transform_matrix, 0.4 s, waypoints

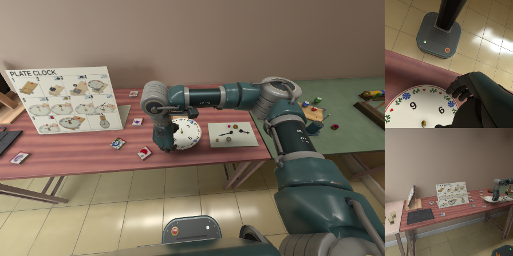R 430 37 104, 56 -21 -80, -76 25 -60, 60, tips 15 10 125, 21 84 126, 4 85 126, -13 85 122, -28 86 109. Base. Head -5 52. Camera 128 -8 541, 62 -5 -79, -8 -100 0
matrix: -0.320 -0.762 0.563 0.430 -0.947 0.245 -0.207 0.037 0.020 -0.599 -0.800 0.104; gripper: 0.060; thumb: 0.015 0.010 0.125; index: 0.021 0.084 0.126; middle: 0.004 0.085 0.126; ring: -0.013 0.085 0.122; little: -0.028 0.086 0.109
base: 0.000 0.000 0.000
head: -0.082 0.902

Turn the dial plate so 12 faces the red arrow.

matrix: -0.342 -0.928 0.149 0.487 -0.940 0.339 -0.050 0.016 -0.004 -0.157 -0.988 0.101; thumb: 0.015 0.009 0.125; middle: 0.004 0.084 0.126; little: -0.027 0.086 0.109
